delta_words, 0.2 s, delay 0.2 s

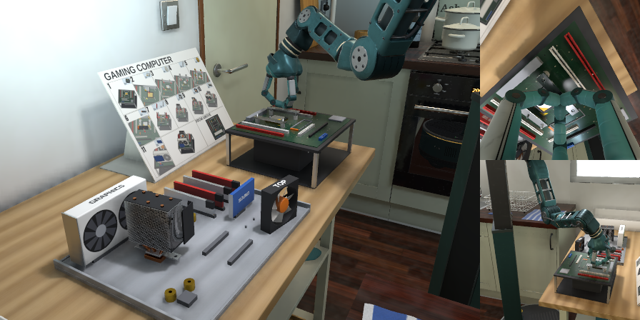R 123 353 1152, 2 100 -1, 98 -2 -18, 0, tips 0 -8 136, 7 4 137, -7 4 136. Base. Camera 488, 0 41 91, 100 0 0

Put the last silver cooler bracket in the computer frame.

R down 5 tipaway 0t500507495i490495492m508496494 B500500500
